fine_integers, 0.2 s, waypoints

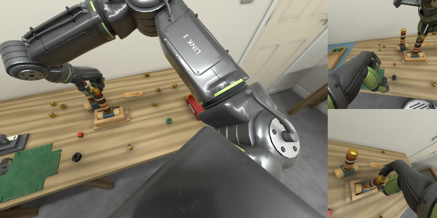R 515 -72 203, 1 -1 -100, 44 -90 2, 24, tips 14 26 124, 24 66 125, 6 65 125, -10 43 56, -22 42 51. L 403 176 236, 0 -39 -92, -100 1 -1, 29, tips 16 -16 107, 16 -77 108, 6 -44 74, -10 -40 66, -21 -39 59. Base. Head -41 53. Camera 77 -46 549, 45 -40 -80, -66 -75 0
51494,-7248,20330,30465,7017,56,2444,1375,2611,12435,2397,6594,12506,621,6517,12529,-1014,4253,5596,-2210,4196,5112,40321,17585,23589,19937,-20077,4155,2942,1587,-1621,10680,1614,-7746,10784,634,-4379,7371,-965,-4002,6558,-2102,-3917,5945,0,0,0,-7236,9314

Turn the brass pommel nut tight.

51386,-7232,20226,30588,6766,-44,975,1692,3964,12090,2249,6039,12359,606,5885,12320,-1058,4199,5639,-2173,4202,5125,40278,17480,23591,19932,-20083,4148,2954,1512,-1608,10740,1620,-7818,10771,636,-4380,7381,-1039,-3982,6619,-2072,-3911,5950,3,17,0,-7236,9314
